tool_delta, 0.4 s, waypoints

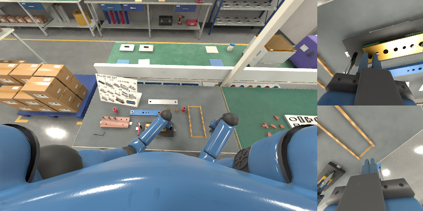R 382 751 219, 0 100 1, 82 0 -58, 5. L 49 848 283, 0 100 0, -89 0 46, 16. Base. Head 0 60. Camera 928, 0 87 50, 100 0 0

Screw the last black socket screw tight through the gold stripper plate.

R500500500500500500503 L501500497500500500508 B500500500
